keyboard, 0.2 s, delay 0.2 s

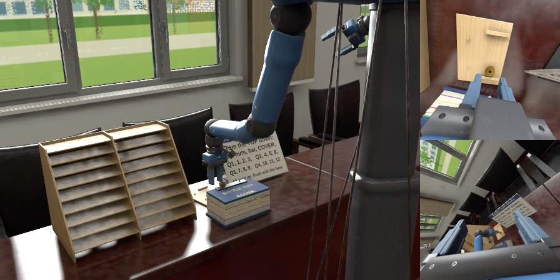R 494 153 1732, -73 51 44, 66 69 29, 94. L 0 667 1582, 0 100 0, 77 0 64, 35. Base. Camera 1509, -1 30 95, 100 3 0

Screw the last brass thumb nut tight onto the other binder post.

L> f17
